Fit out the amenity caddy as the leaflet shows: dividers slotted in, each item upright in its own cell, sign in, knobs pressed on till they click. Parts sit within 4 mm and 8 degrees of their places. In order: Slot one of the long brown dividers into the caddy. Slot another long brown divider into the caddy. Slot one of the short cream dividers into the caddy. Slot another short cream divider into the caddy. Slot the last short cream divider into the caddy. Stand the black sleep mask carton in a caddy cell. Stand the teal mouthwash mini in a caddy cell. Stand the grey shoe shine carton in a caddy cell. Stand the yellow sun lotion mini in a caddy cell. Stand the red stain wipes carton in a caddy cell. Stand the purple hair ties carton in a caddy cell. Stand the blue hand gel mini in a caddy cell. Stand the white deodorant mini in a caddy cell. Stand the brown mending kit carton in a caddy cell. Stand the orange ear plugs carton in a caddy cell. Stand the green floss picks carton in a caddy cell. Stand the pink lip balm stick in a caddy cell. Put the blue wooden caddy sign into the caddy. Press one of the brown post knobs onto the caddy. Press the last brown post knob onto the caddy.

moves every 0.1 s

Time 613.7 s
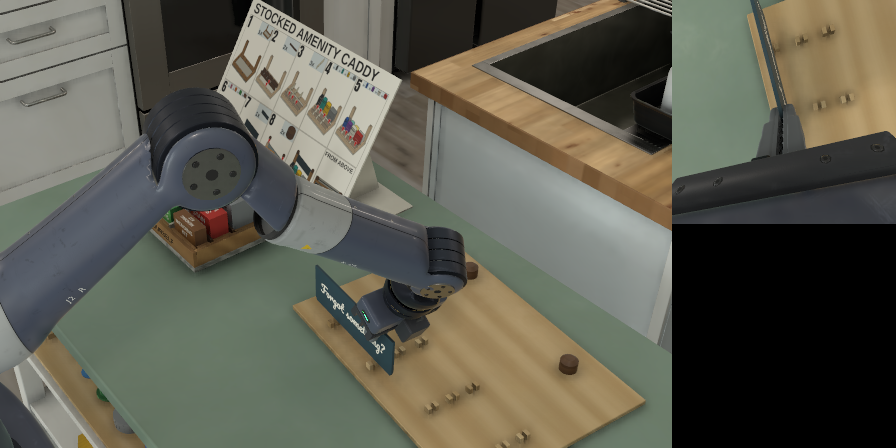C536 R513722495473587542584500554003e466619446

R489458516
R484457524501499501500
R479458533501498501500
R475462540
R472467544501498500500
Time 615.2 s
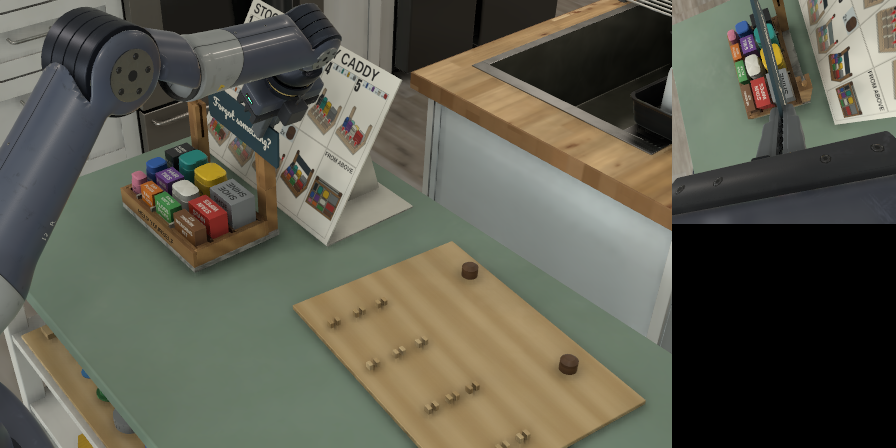C536 R472683563467585542580501560003e439612476

R477501536501499501500
R482505528501499501500
R488509519
R493507510
R497503503
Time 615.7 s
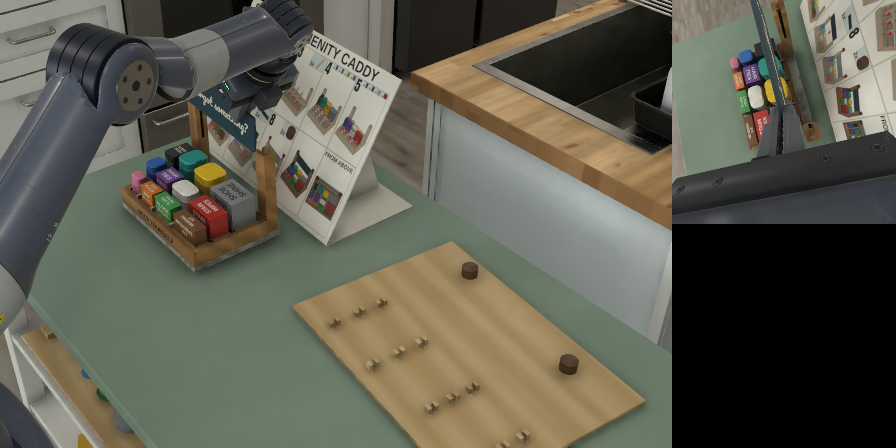C536 R461686580466584542578500562003e436620484

hold
R500499498
hold
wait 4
R503494503
R505491509
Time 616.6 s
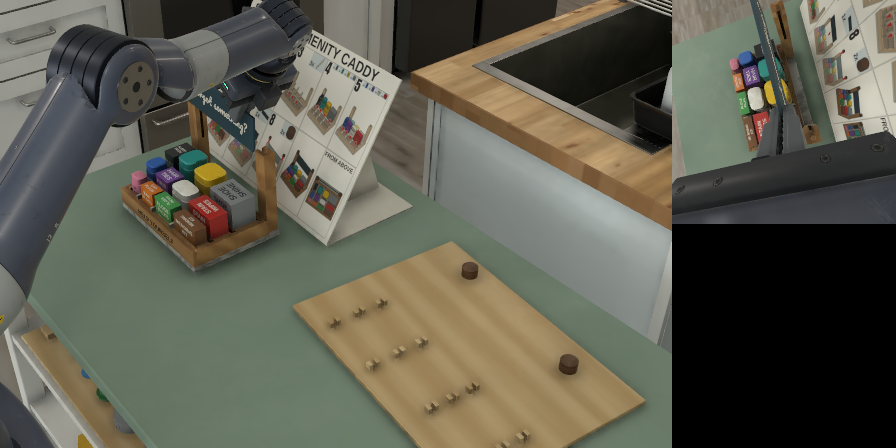C536 R462686581466584543578500562003e436621485

R505494512
R505498512
R504502508
R502506504
hold
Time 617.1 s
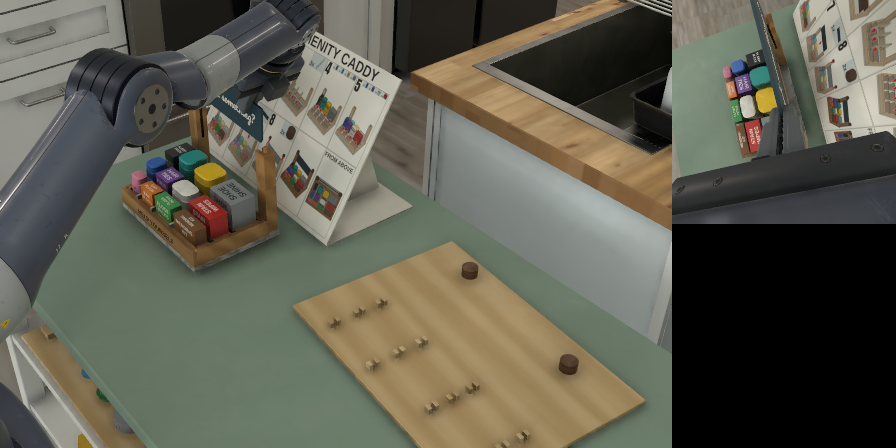C536 R464686586466584543578500562003e439630489

R500501499
hold
hold
R500500498
R500502498
R500504499
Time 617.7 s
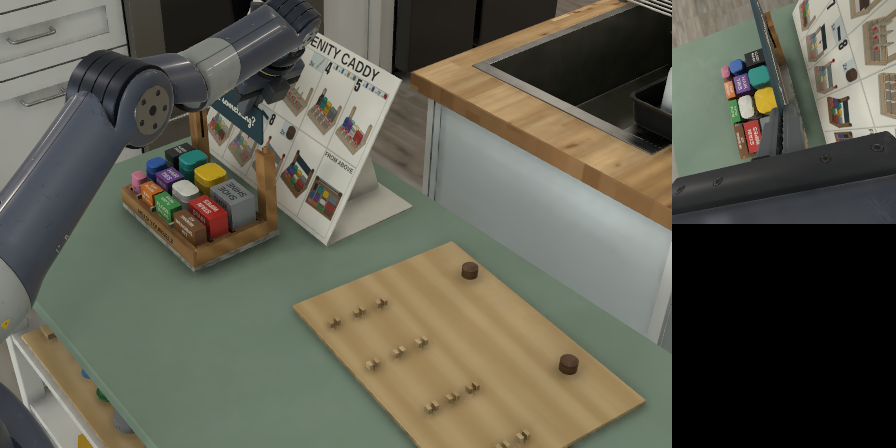C536 R464687586466584543578500562003e439630490

R500505499
R500504498
R500503497
R501501497
R501501497
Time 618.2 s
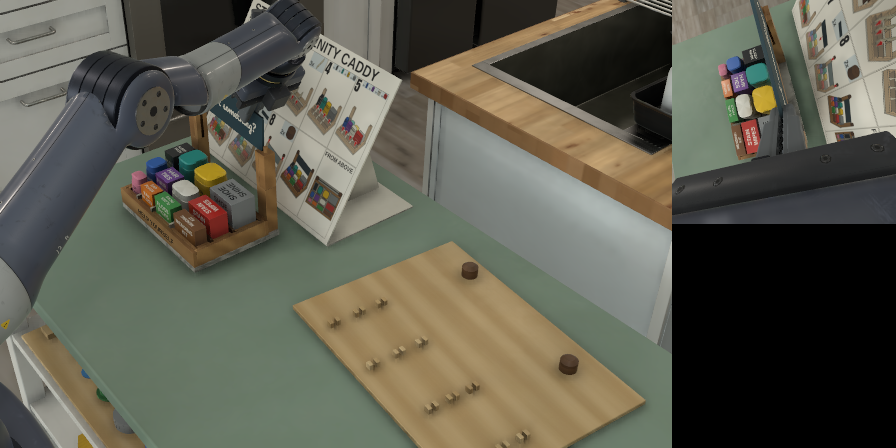C536 R464690586466584543578500562003e439630490

R500501498500500499500
R500501499499500499500
R500501499499500499500
R500502499498500499500
R499502499498500498500
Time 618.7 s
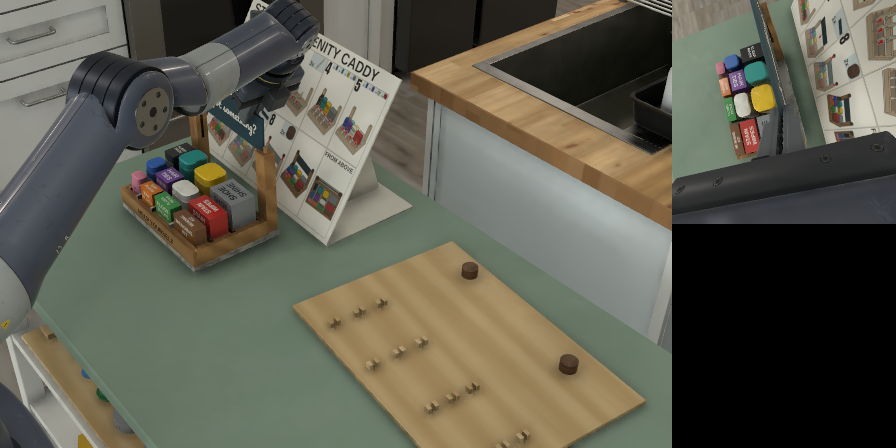C536 R464691586467585541578500562003e439631490

R499503499498500498500
R499504499
R500504499
R500504498
R500504498
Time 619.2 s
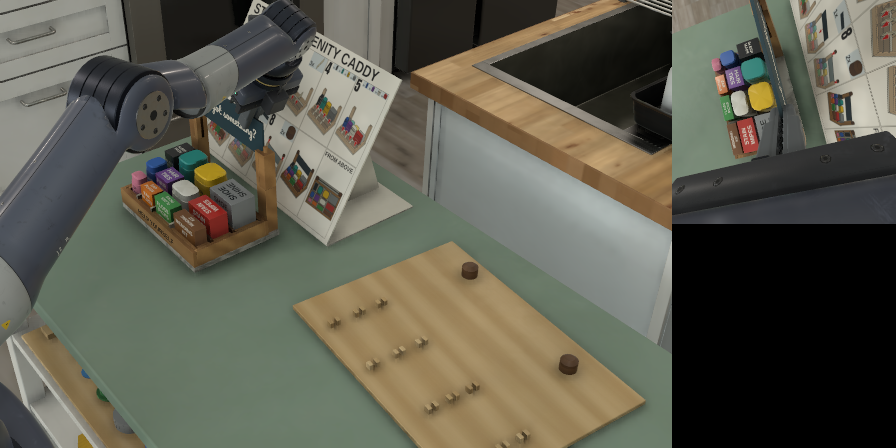C536 R464694586469586540578500562003e438632491

R500504498
R500504498
R500504498
R500504498
R500505498
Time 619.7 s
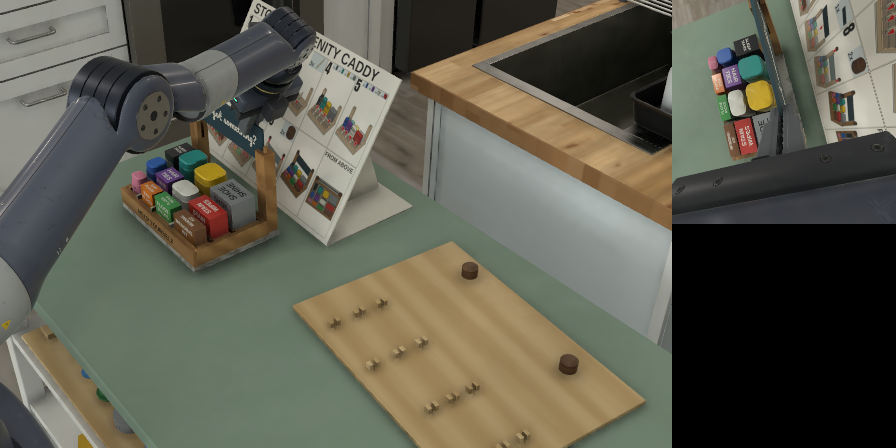C536 R464696586469586540578500562003e438633491

R500505498
R500504498
R500504499
R500504499
R500504499
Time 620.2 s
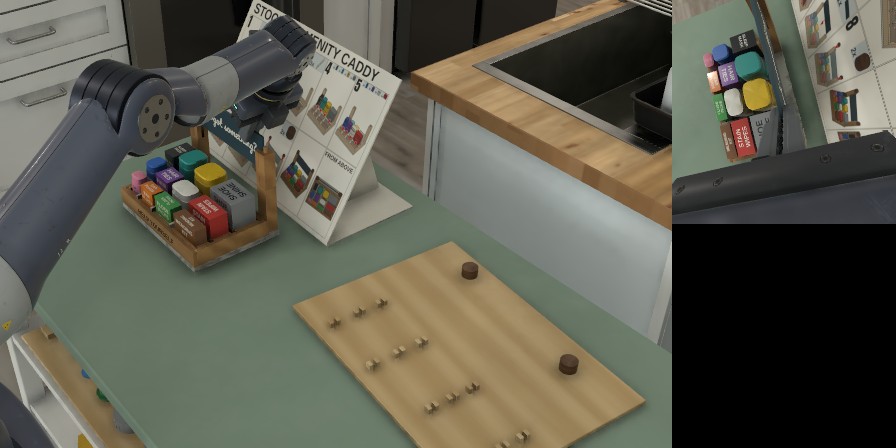C536 R464700586469586539578500562003e439634492

R500503498
R500504498
R500504498
R500504498
R500504498
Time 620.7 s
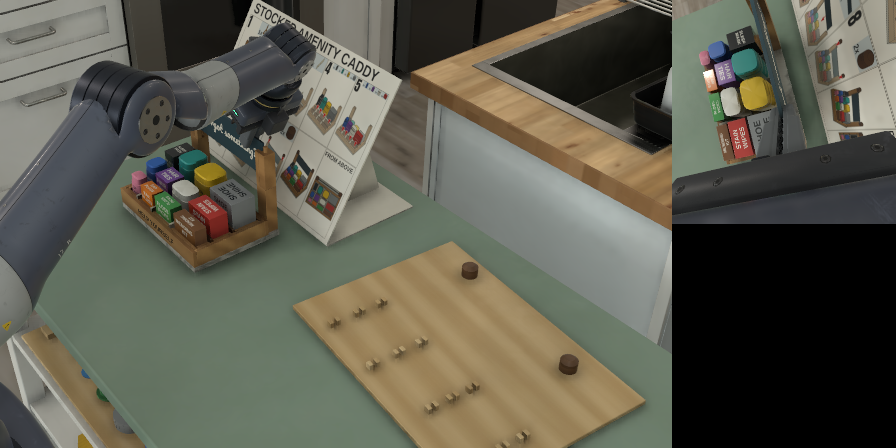C536 R464702586469586540578500562003e439635492

R500505499
R500505499
R500504498
R500504498
hold
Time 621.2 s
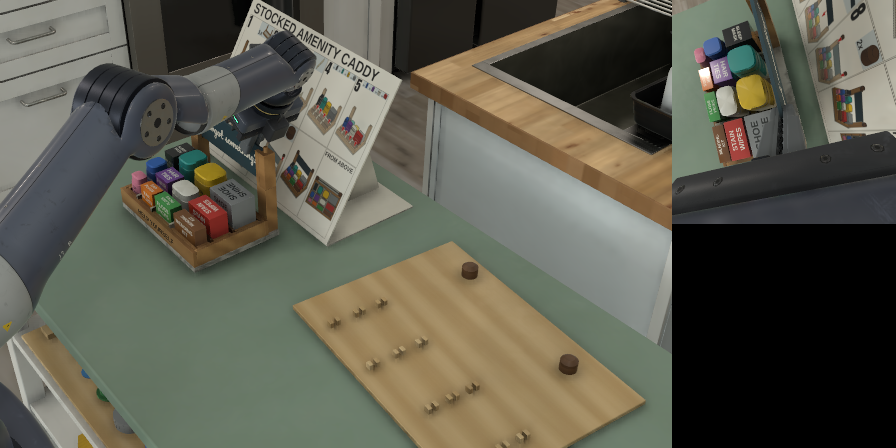C536 R464705586469586540578500562003e439636492

hold
R500499498500500500536
hold
R500499499
hold
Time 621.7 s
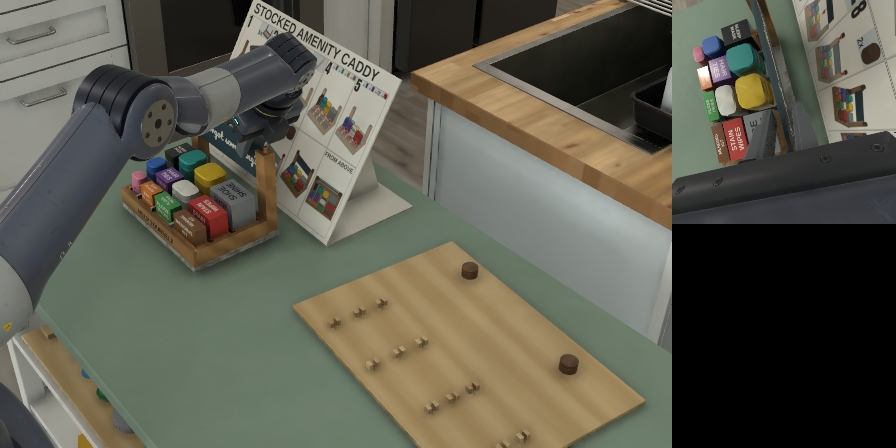C536 R464706586469587539578500562025e439636492

hold
hold
hold
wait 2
R501492497500499500500
R502481494499498499500
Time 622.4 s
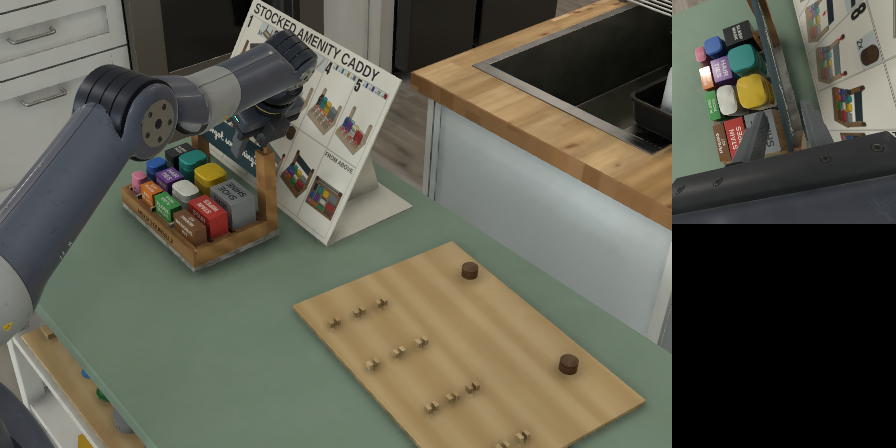C536 R464704586469587539578500563039e439636492

R505475488498496498500
R509474480496493496500
R515479472494490494500
R519487467493487493500
R527495461492484491500
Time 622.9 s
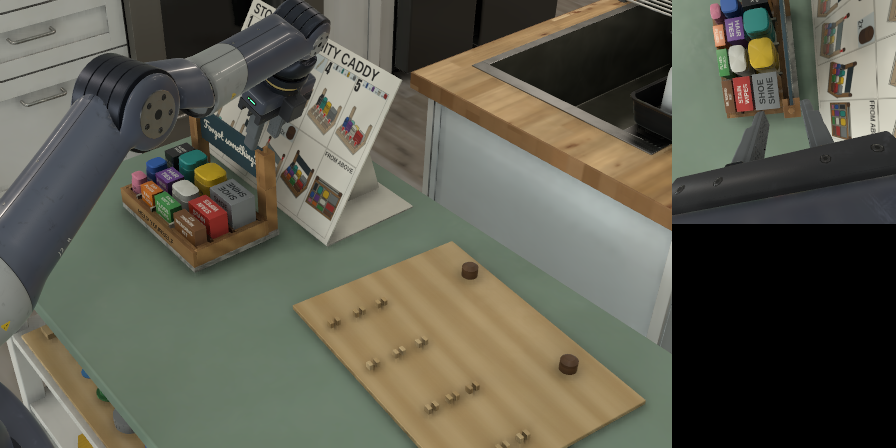C536 R471694575471592527567499574039e441631489

R535500457491481488500
R543502454490479486500
R547504457491478485500
R553506459492477484500
R555507465494477483500
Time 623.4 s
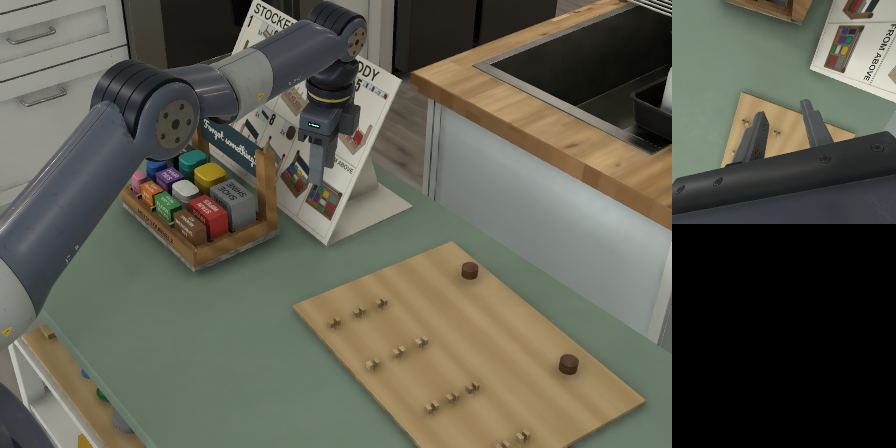C536 R497696551494600502530500596039e447631484

R558508472496477482500
R561510477497477481500
R562513483499477481500
R562515490500476481500
R561519497502475480500
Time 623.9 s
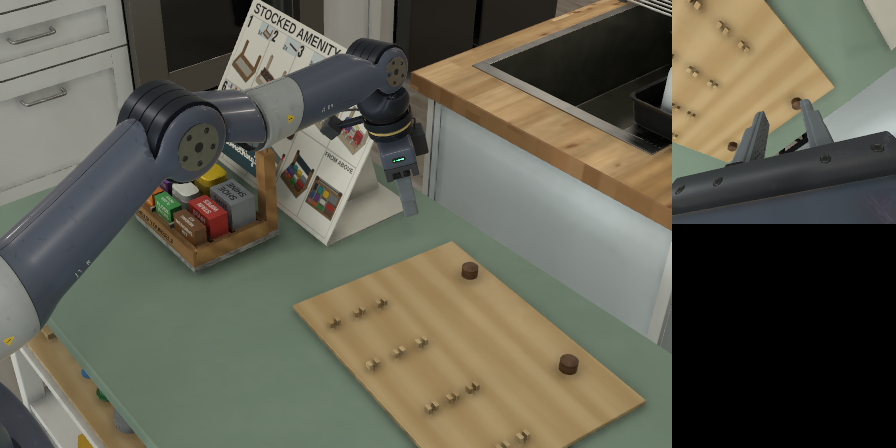C536 R531703541527596504485500599039e454635480

R557523504504476480500
R549526507506478482500
R539529510506481485500
R529531510506484488500
R520531509505488492500
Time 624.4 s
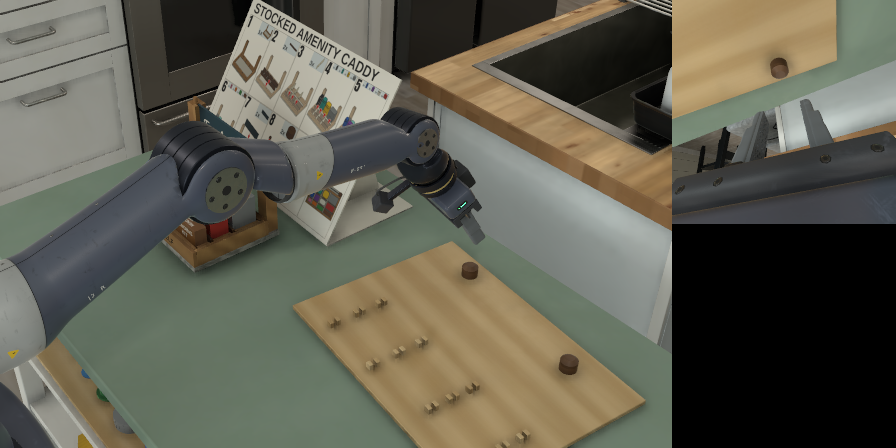C536 R553719545547585525451501587039e462647477

R512528507504493495500
R506525505503496497500
R502515502
R501506499
R500500499
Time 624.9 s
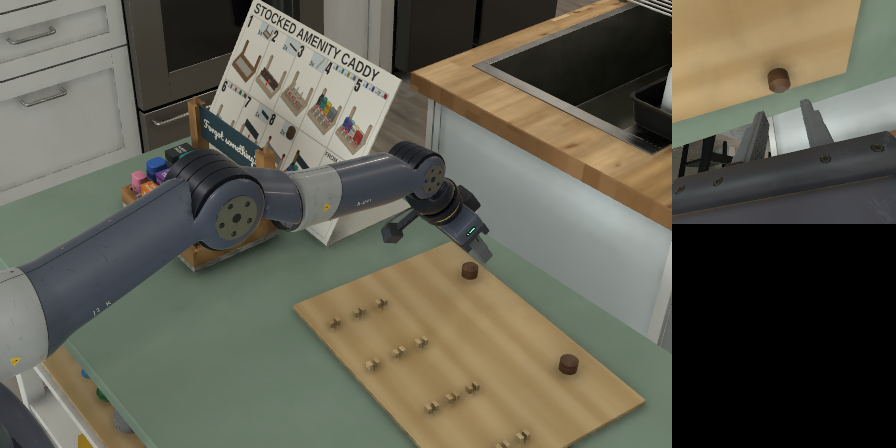C536 R555728547548582530447500585039e464656477

hold
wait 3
R498499500
hold
R499499500500500499500
hold
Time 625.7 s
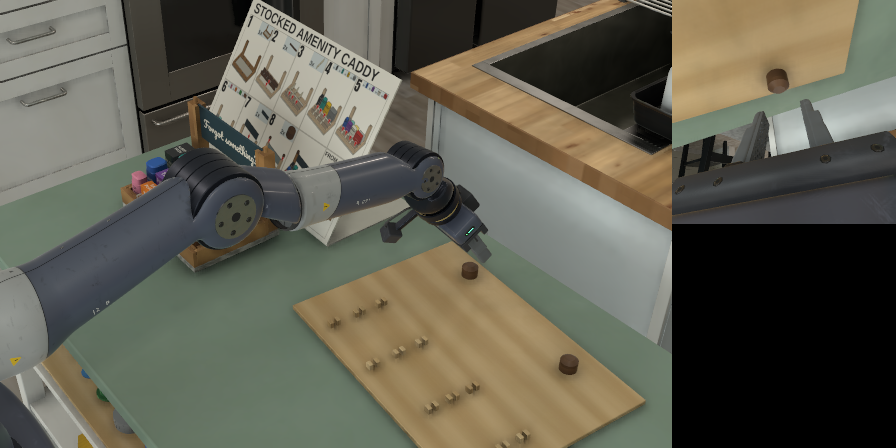C536 R555728548549582531447500585039e464656477

hold
R499506498
R498513498
R498516499
R499516500
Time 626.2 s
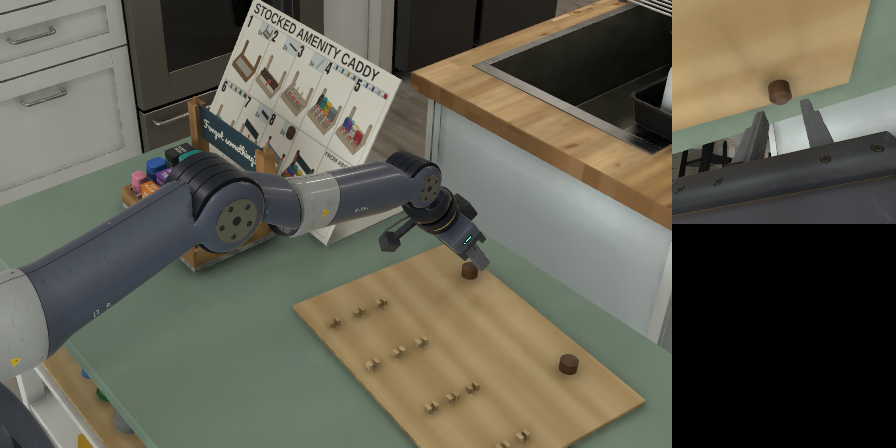C536 R555733547549582530447500585039e464658478

R500514499
R500510499
R499505499
R499501499
hold
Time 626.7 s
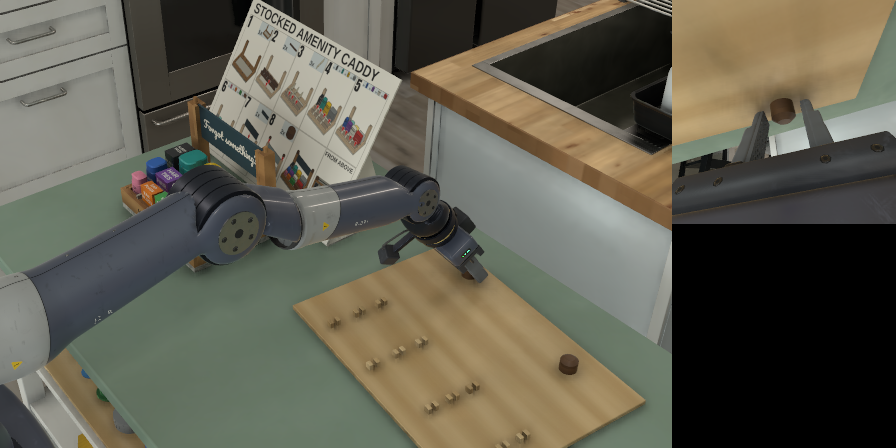C536 R555738547549582530447500585039e464662478

hold
R500499499500500500461
hold
R499499499
hold
hold
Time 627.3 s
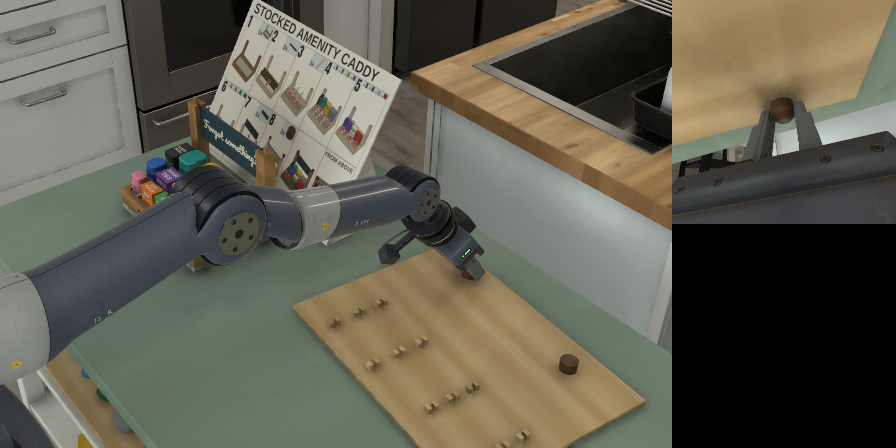C536 R555738547549582530447500585025e464662478

hold
R499493499
R498482500
R494469502500499500500
R487460505500498500500
R478454511500496500500
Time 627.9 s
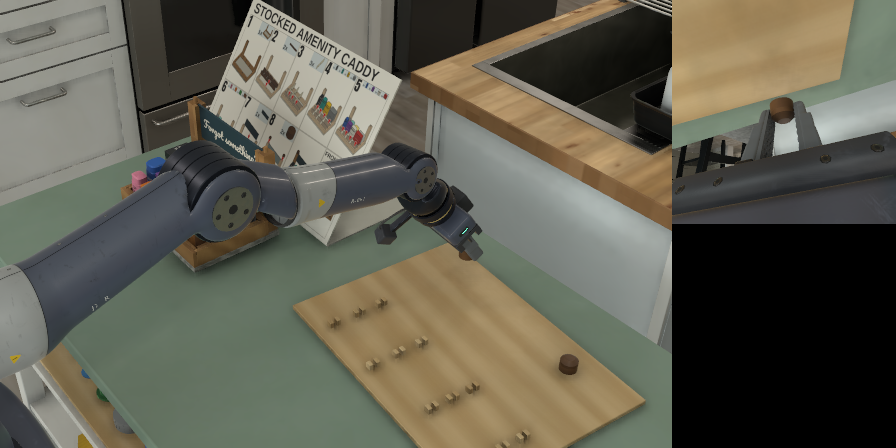C536 R552726549549582531446500584025e462651478

R468454516500495500500
R461458519500494500500
R456461523500492501500
R452466525500491501500
R450472525500491500500
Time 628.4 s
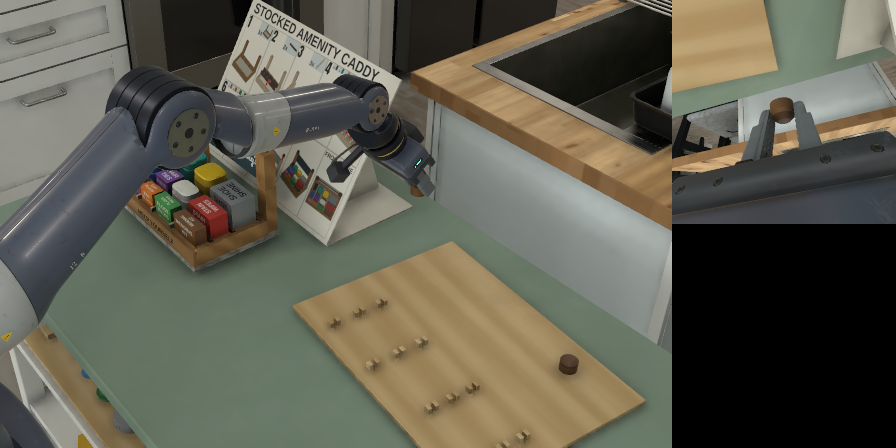C536 R531704560544582537435500576025e450628480

R447475526500491500500
R445478526500491500500
R445481526500491500500
R444484527500490501500
R444487526500490501500
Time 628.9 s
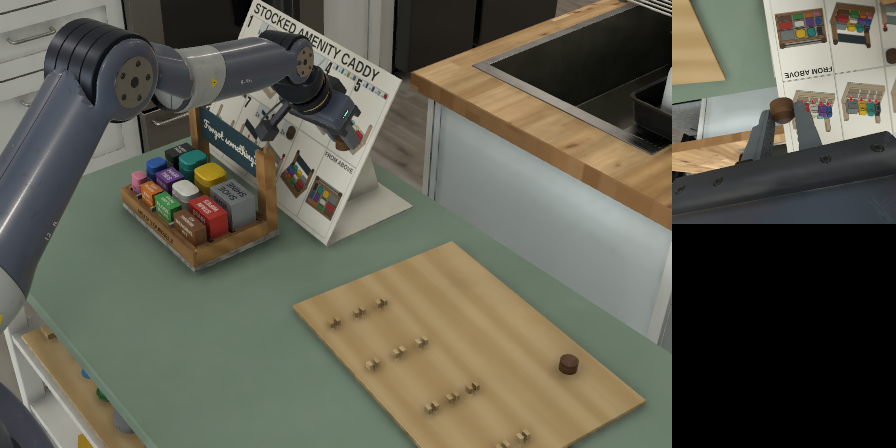C536 R501693575537582544423500564025e436617482

R443489526500490500500
R443490526500490500500
R442493526500490500500
R444495524500491500500
R446496523500491500500
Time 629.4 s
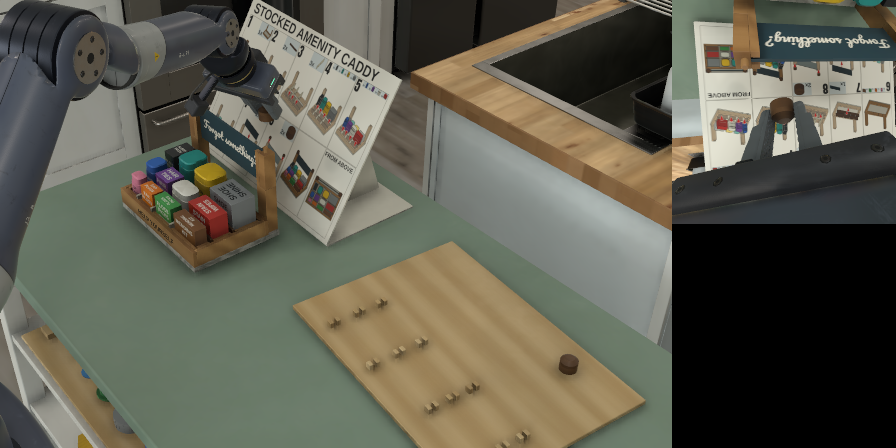C536 R470689590529582550413501549025e422613487

R451499520501492501500
R459502516501493501500
R467505513500494500500
R476508509500496500500
R487507505
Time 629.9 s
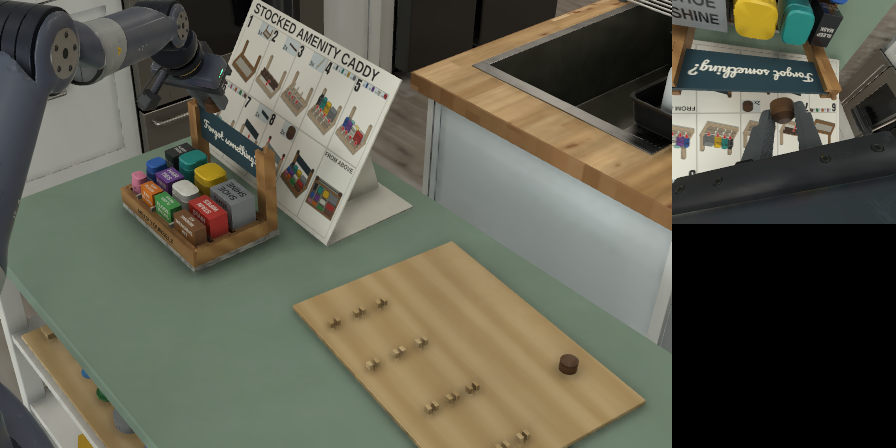C536 R449691599522582553407501538025e414615491

R495503501500499500500
hold
R500499498
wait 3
R501498498
hold
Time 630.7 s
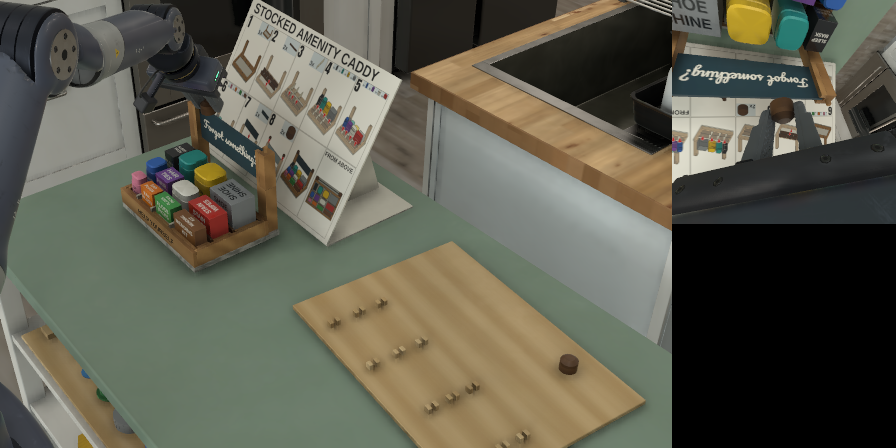C536 R448693600522582553407501537025e414615491

R500499498
hold
hold
R496497507
R492495517
R488496526
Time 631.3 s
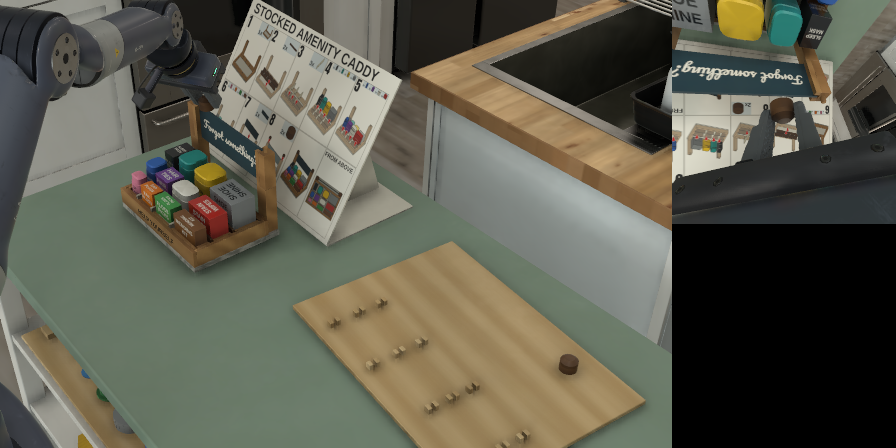C536 R446692604522582553407501537025e413618494

R487499530501500500500
R487501529
R488503524
R492505515
R495506509501499500500
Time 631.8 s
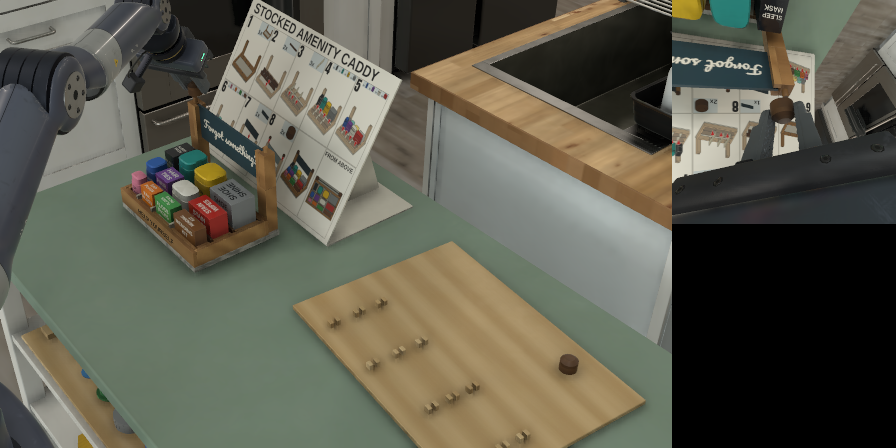C536 R440694618522582553407500537025e411636503

R498503503
hold
hold
R500499499
R500500499
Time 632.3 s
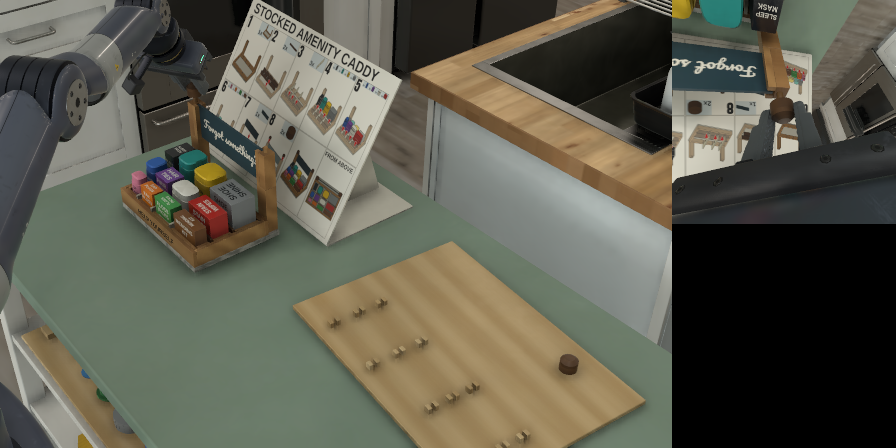C536 R439695619521582554407500536025e411638504

R500501499
R500501499
R500501499
R500501499
R500501498
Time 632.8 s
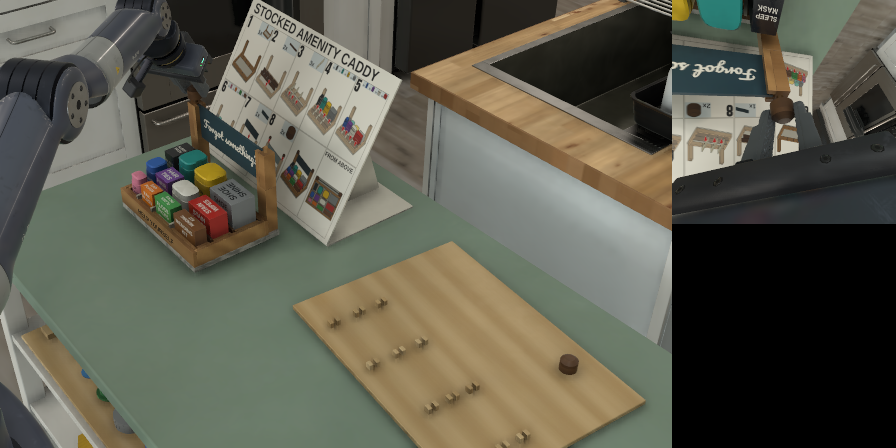C536 R439696619521582554407500536025e411639504

R500501498
R500501498
R500503498
R500503499
hold
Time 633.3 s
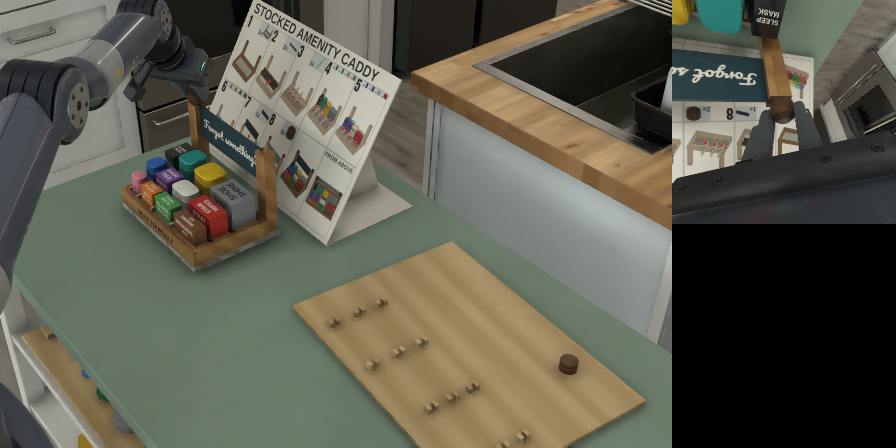C536 R439698619521582554407500536025e411639505

hold
hold
R500500498
R500502498
R500504498
R500506498
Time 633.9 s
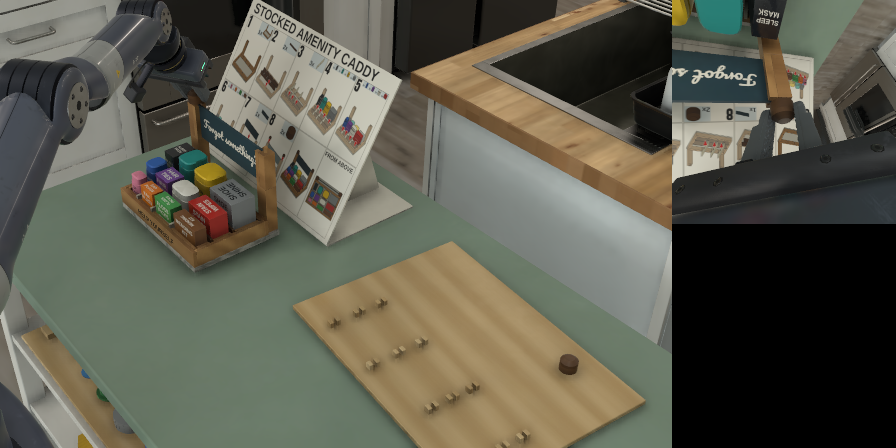C536 R439698619521581554407500536025e411639505

R500508498
R500510498
R500512498
R500514498
R500516498
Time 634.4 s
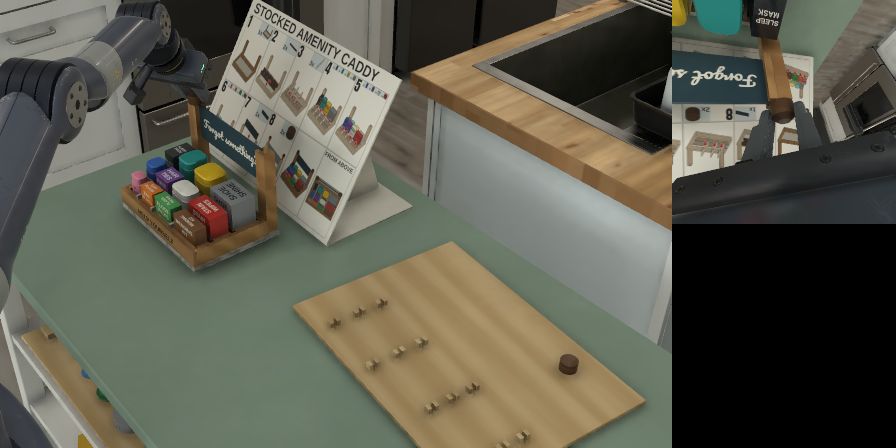C536 R439698619522580555407500536025e411639504

R500518498
R500520498
R500500500499500500500
R500498499498500501500
hold
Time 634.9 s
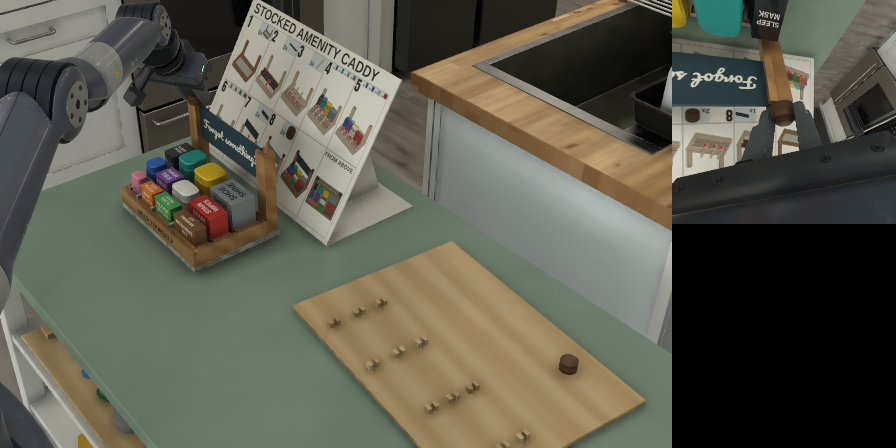C536 R439699619521581555407500536025e411639504

hold
hold
hold
R500498498500501500510
R500498498499501500506
R500498498499500501500
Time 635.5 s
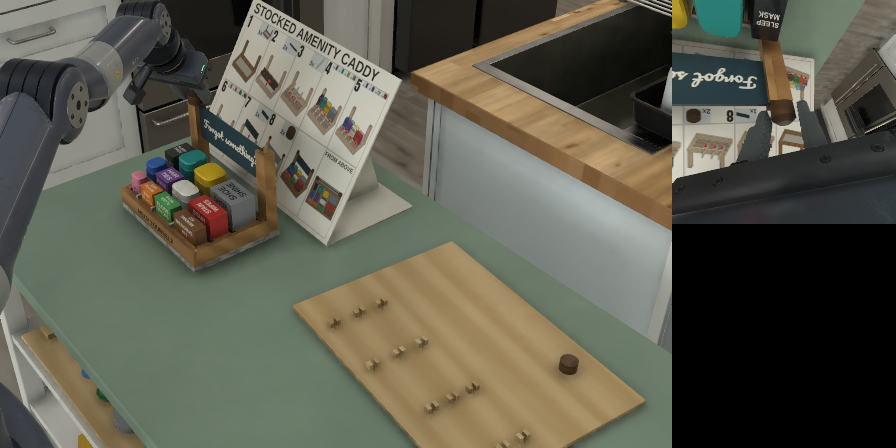C536 R439699619522582554407500537034e411639505

hold
R500499498
hold
R499496499
R499486499
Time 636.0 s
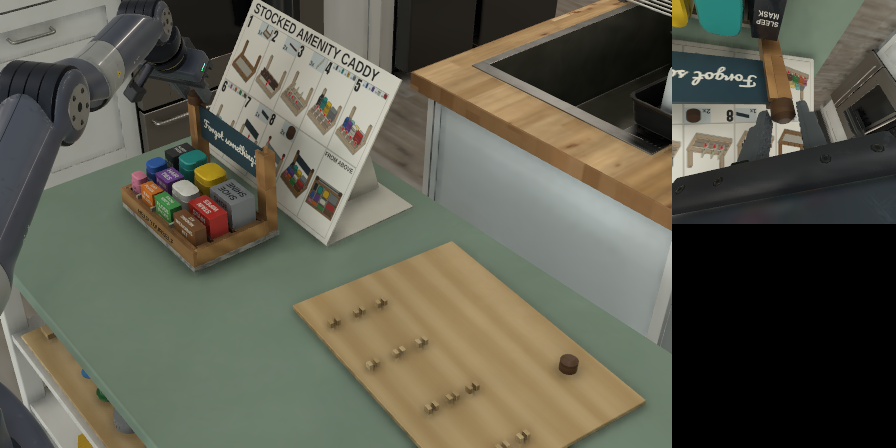C536 R439698619521582554407500536031e411640505

R500475498
R504465495
R509463490500502500500
R516465486500503500500
R523472482499504500500
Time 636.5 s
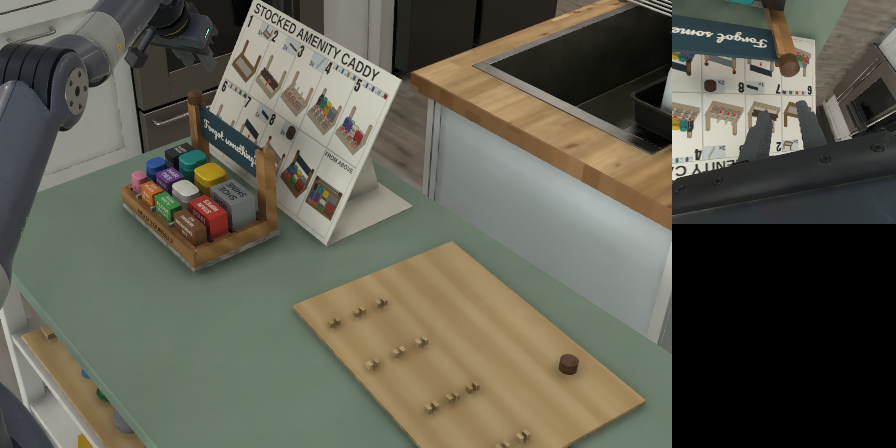C536 R443682616522582553408500538031e412633502

R532478476499505500500
R539485469498506501500
R545492464498507501500
R549497461498508501500
R550499459498508501500
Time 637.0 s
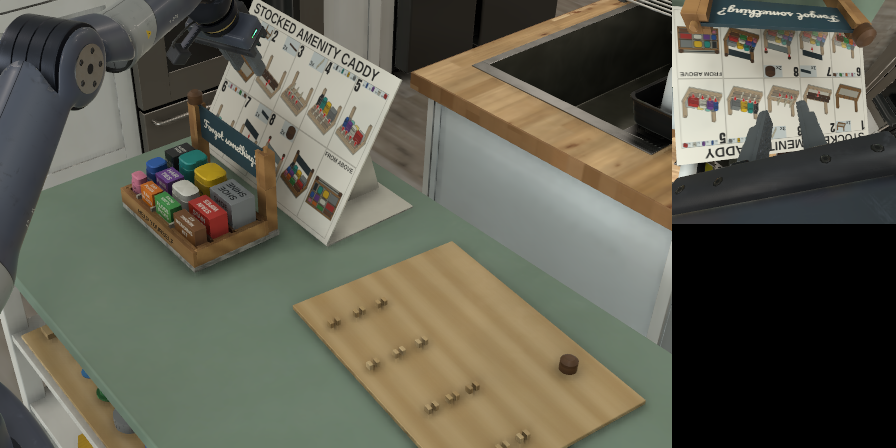C536 R468676598527584547414500551031e421620492

R550499459499508501500
R550500459499508501500
R549500458498509501500
R548499459498509501500
R549499459498508501500
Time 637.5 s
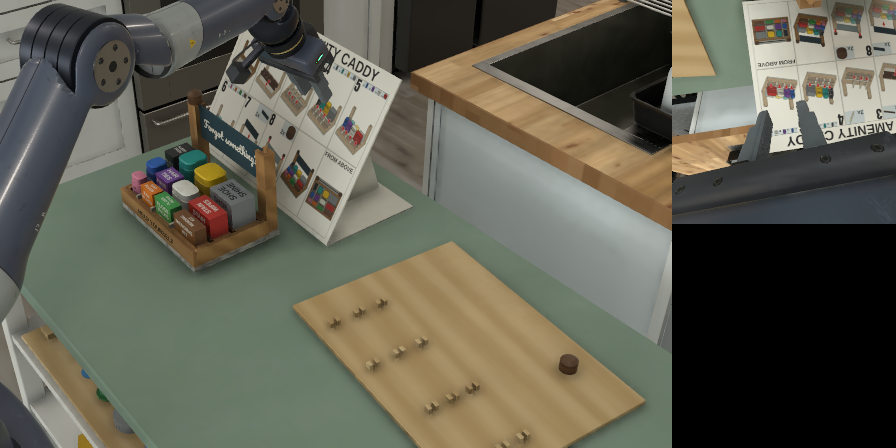C536 R495676576532586540423500563031e431613482

R549499458498508501500
R549500457498509501500
R548499458498509501500
R549500457499508501500
R548504457499508502500
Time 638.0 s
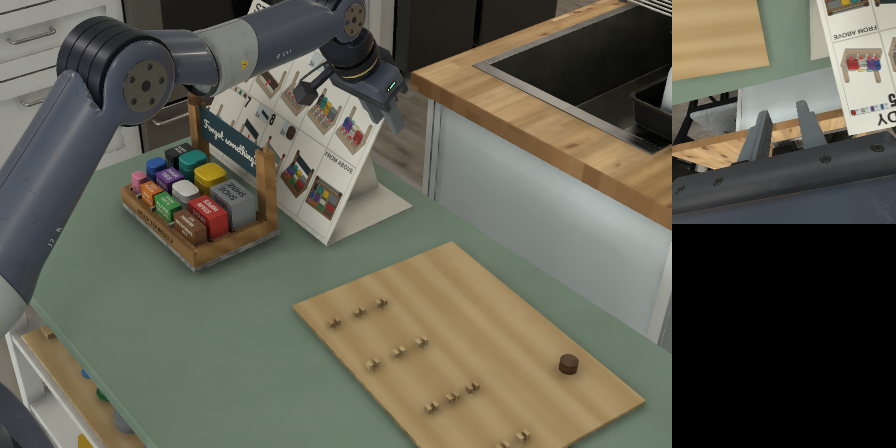C536 R522676554536588532433500575031e443613474

R547508458499509502500
R547514459498509501500
R544520460498508501500
R542527462499507501500
R538532465499507501500
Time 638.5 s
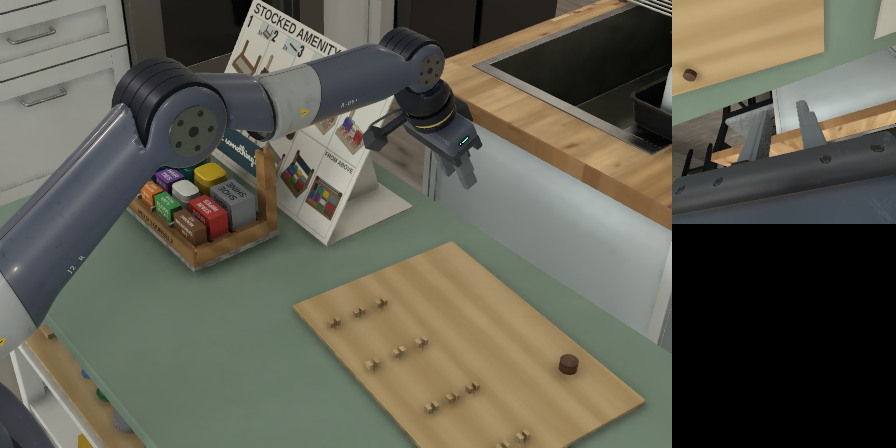C536 R547688533537590524445500584031e456622468

R535540467499507501500
R532545471500506501500
R527549475500505501500
R520550480499504500500
R514548486499503500500
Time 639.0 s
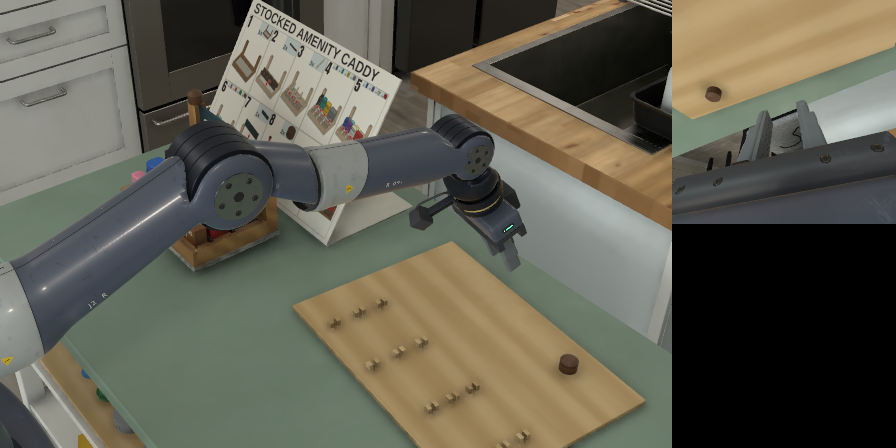C536 R561714519537591519454500589031e468639465

R508543492
R504536495
R502526497
R500515498
hold
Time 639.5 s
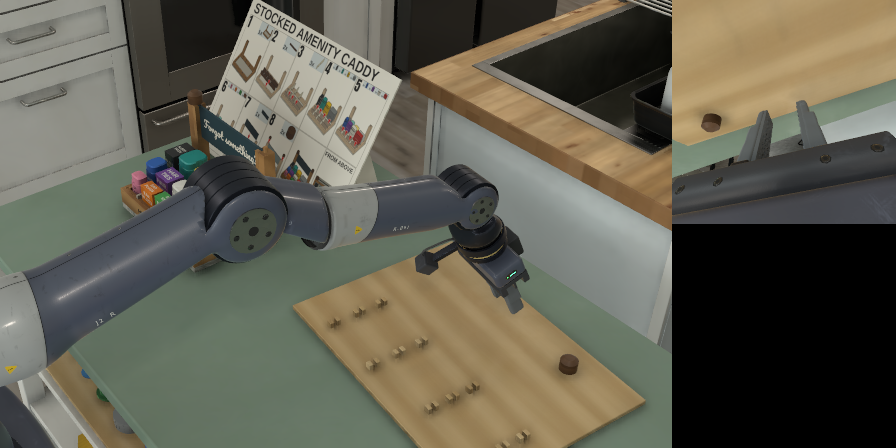C536 R564729517537591519454500589031e472651465

hold
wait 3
R499499500
R498499500
hold
hold
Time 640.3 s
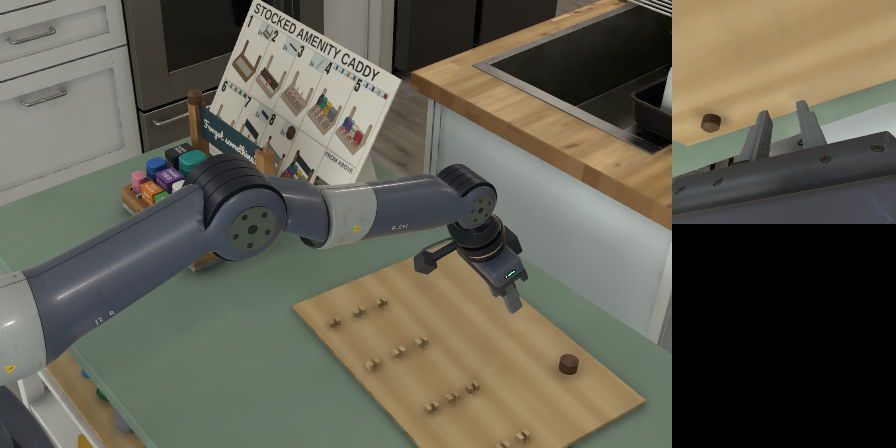C536 R563728518537591519454500589031e471650465

hold
B500495500
B500482500
B500466499
R502500497501501500500 B500453499
B500450499
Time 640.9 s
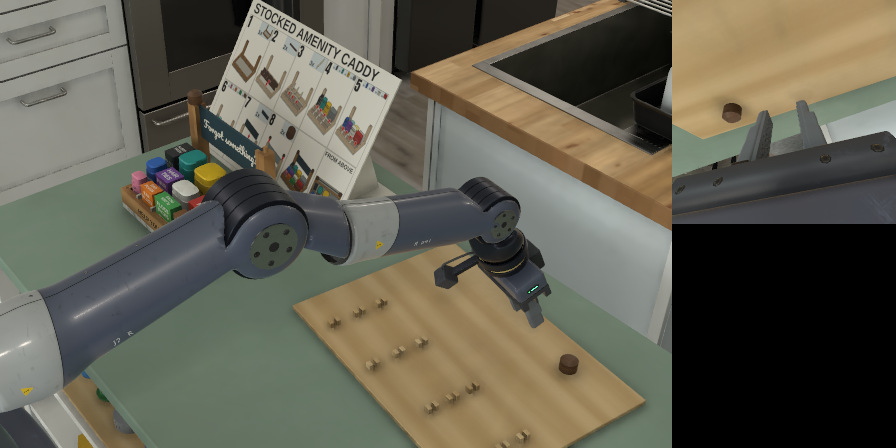C536 R572728507537591519455500589031e480650455

R498499501500500500500 B500452500
B500461500
B500476499
hold
hold
